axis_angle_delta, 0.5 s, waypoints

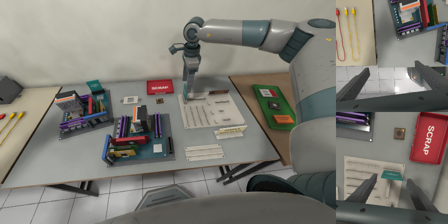R 633 -219 123, 0 0 -100, 99 -10 0, 84. L 426 492 306, 0 0 -100, 3 -100 0, 128. Base. Head -12 52. Camera 128 -14 565, 60 -12 -79, -20 -98 0

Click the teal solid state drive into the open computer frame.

right position: 0.0 0.0 -3.9; rotation: -0.10 -0.02 0.99 0.1
left position: 0.0 0.0 0.0
base: 0.0 0.0 0.0
